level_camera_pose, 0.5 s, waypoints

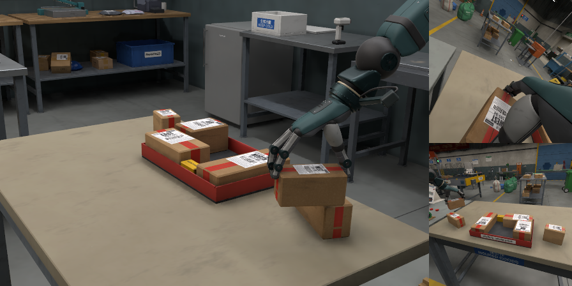R 176 355 886, -2 99 -14, -100 -3 -9, 96, tips 15 -18 120, 22 112 121, 4 111 122. Base. Camera 1358, 0 32 95, 100 -1 0
R544589472498599486400497491096t500500500i500500500m500500500 B500500500

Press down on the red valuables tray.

R544589471498599486400497491096t499516504i499483505m500491501 B537500513
